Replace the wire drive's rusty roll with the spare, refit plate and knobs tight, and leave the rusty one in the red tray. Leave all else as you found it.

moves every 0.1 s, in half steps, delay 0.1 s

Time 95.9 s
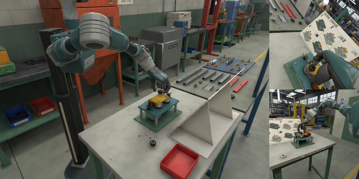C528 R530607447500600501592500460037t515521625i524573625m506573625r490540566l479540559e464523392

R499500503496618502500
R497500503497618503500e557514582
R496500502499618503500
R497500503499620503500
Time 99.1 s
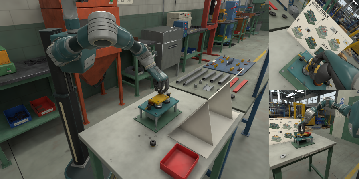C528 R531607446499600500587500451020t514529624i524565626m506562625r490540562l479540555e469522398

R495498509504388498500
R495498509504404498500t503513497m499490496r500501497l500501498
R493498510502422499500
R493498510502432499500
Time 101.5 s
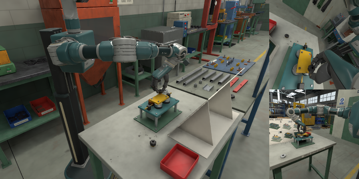C528 R530607448501600501409501458020t516528624i523564625m506560625r490542556l478542551e486546416

hold
hold
R498500501500500500500
hold
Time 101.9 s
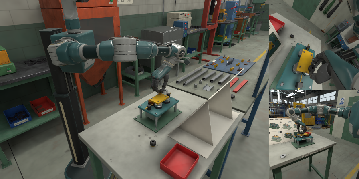C528 R530607447500600501413500450020t515528624i523564625m506561625r489543556l478542551e486545417

hold
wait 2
R499500503500500500500
hold
hold
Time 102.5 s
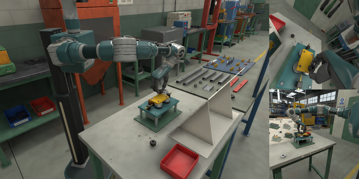C528 R530607448500600502414501449020t516528624i523564625m506560625r489543556l478542551e486545417

Rt501514496i500490497
R498498501498502501500t500509498i500494498m500495498
R499498498496506502500t500501500i500499500m500499500
R501498497496510502500t501499500i499501500m500501500
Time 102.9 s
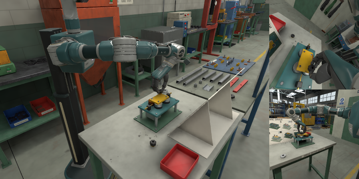C528 R530607447500600502414501449020t515528624i524564625m506561625r489543556l478542551e486545417

R499498498496512500500t501499500i499502500m500501500
R499498498496528502500t501498500i499502500m500502500e503502507
R498498501498566501500t501498500i500503500m500502499
R498498501498602501500t501494500i500506500m500509499r500499502l500499502e495518480
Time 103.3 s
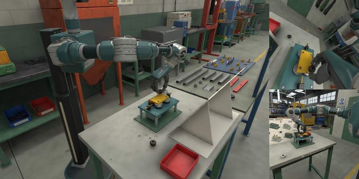C528 R531607447500600500407500462026t515525624i523567625m506564626r489543556l478542551e486545417

R496498502499618503500t500495500m500510499r501497504l500499503
R496498502499620503500t500497500i501503500m501507500r500498506l501498506e477514445
R496498502499618503500m501502501r500499504l501499504
R497496503498618501500l500500503e451500417
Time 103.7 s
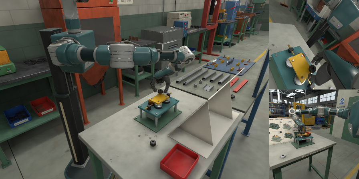C528 R531608447500600500409500541037t515521624i523572625m506573625r490540561l478540555e483549409

R497496503500620500500r500500502l500500502
R497498503500620500500e430490409
R497498503501618502500r500500502e425480418
R497498503501616502500r500500502l501500501
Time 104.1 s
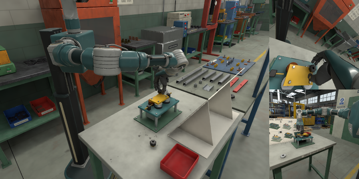C528 R531607446500600499469501595037t515521624i524572625m507573625r490540563l478540558e471548391

R498498505500614500500r500500502e430460444
R496498506500608500500r500500502
R496498506500592500500l500499501e460434485
R498500505500576500500
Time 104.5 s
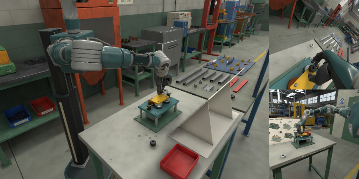C528 R531607447500600500545501589037t515521624i524572625m507573625r490540566l479540559e458539380

R500500504500568500500e493412527
R498500505500560500500
R495498504500552500500
R496498502501546502500e511420563
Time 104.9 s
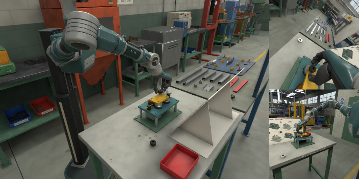C528 R531607447500600500580500561037t515521624i524572625m507573625r490540566l478539560e456522385

R496498502501544502500e510452546
R497500503499544503500e505492511
R497502503498552501500e505530482
R498502501498574501500e515562469
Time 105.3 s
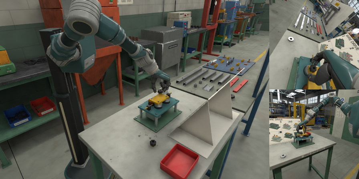C528 R530607447499600500594501533037t515521624i524572625m507573625r490540566l478539560e457511394

R501500502497596499500e531578477
R501498502498612501500e552570507
R501498502498618501500
R500498504496618502500
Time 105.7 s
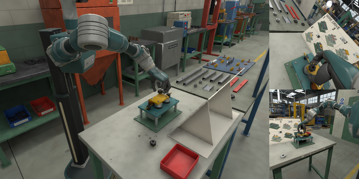C528 R531607446500600501594501466037t515521624i524572625m507573625r490540566l478539560e463524390

R500500504496618502500e565504585
R497500503496618502500
R496500502497620503500e552516580
R496500502499620503500e545518574
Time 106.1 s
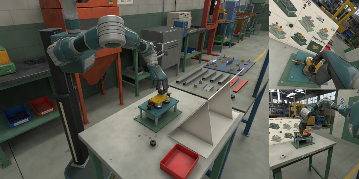C528 R531607447501600500538500408037t515521624i524572625m507573625r490540566l478539560e476526405

R499500503499618503500
R499500503498618501500
R497500503499614503500e525532541
R495502504499592503500e514482560
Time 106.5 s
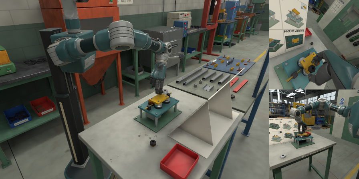C528 R531607447500600500456500410037t515521624i524572625m507573625r490540566l478539560e483531417

R497500503498566501500e503440584
R500496504499544498500e499444580
R499494503499524498500
R498498501
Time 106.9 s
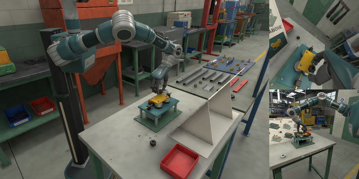C528 R531607447500600500422500437037t515521624i524572625m507573625r490540566l478539560e485524431

hold
hold
hold
R497498503500498500500t500502500i500498500m500497500
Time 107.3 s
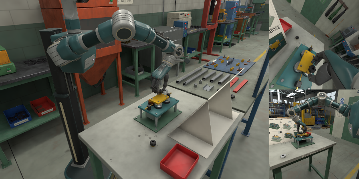C528 R531607447500600500421500438037t515521624i524572625m507573625r490540566l478539560e485523432

Rt500504500i500495500m500495500
R496500502500496500500t500504500m500495500
R496500502500494500500t499504500i500495500m500495500
R497498503500488500500t499504500i500495500m500495500e501506493
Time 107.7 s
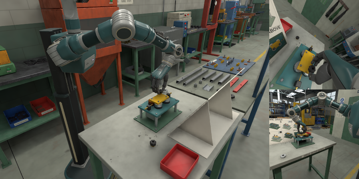C528 R530607447500600500423500437029t516524624i524567625m507568625r490540566l478539560e484523432

R497498503500478500500t500499500i500495500m500495500e502508486
R496500502500442500500t500498500i500495500m500494500e497510464
R496500502502406499500i500499500m500494500e490510445
R497500503502386499500t500504499i499498499m500499499e485512432
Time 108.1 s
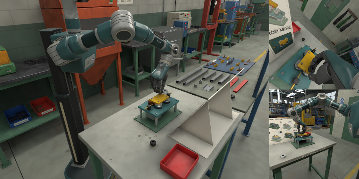C528 R530607447499600500444500417024t515523624i524563626m506562626r490540566l478539560e484523428

R501500502502382499500t500511498i499495498m500497498r500500498l501501498e480516423
R502498504501382497500t501517496i498491497m499495497r500500497e473508422
R502498504503384497500t501516496i499490497m499494497l501500497
R500498504501384497500t502516496i499489497m500493497r500500497l501500497
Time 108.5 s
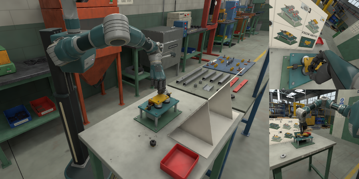C528 R530607446499600500523500403019t515528624i524564625m506560625r490540564l479540558e480525413

R498498505501382497500t502515496r500500497e445486424
R499498507502382499500r500500497l500500498
R497498508504382498500t502514496r500500497l500500498e433504416
R497498508504384498500
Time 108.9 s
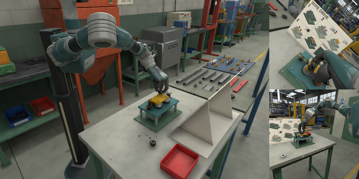C528 R531607446499600500587500451019t515529624i525564626m507561625r490540561l479539555e469523397

R496498511504388498500i497487496r500501497l500501498e439514433
R494498511502404499500e455510455
R492498510502424499500e471504474
R492498510503436501500t504513497m499491496r500501498l500501499
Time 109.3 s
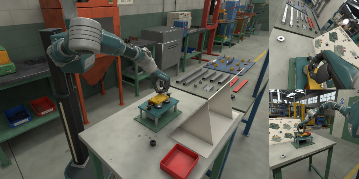C528 R531607446500600499598500522019t513529623i524565626m506562625r490541558l479540553e457525384

R493498508503438501500e486526478
R493496508503438501500e490558469
R494496507503440501500t507513496r499501499l500501499e493584466
R494498505503440501500e502594475
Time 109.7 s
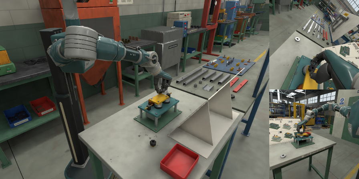C528 R531607446500600499579500562019t513529624i523564626m505561625r490542556l478541552e454530380

R492498506503434501500e506598484
R492496506503420501500e523594503
R491498504502406504500e539572522
R491498504502394504500e563548546
